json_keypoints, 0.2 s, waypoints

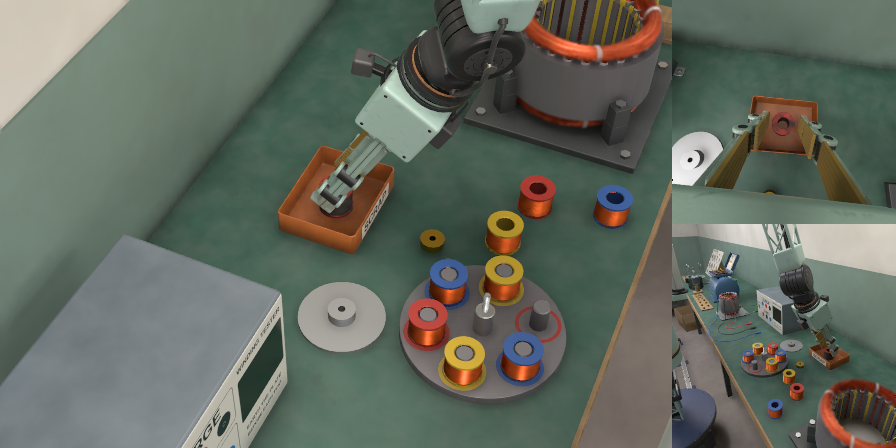R 543 682 60, 1 48 -87, 100 -3 0, 58. Camera -368 262 1066, 61 29 -74, 42 -91 -1
{"arm": {"points": [541.7, 624.0, 164.8, 504.4, 683.3, 59.8, 582.6, 681.0, 59.9]}}

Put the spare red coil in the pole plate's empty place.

{"arm": {"points": [544.4, 613.4, 195.6, 508.4, 673.5, 90.6, 586.5, 669.5, 90.6]}}
